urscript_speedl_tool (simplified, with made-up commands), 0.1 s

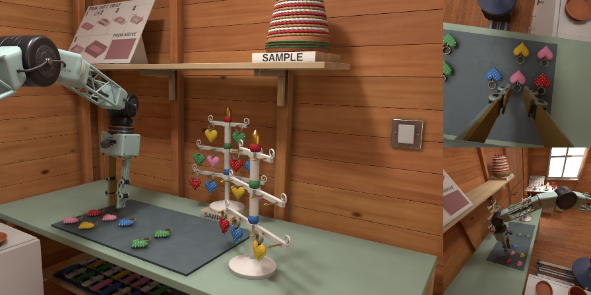R -370 436 1387, -7 99 -10, -81 0 58, 36. Base. Camera 510, 0 17 99, 100 -1 0

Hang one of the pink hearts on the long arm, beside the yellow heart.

speedl(in_tool([0.001, 0.002, 0.011, 0.00, 0.00, 0.00]), a=5)
rq_move(202)
set_base([0.000, 0.000, 0.00])
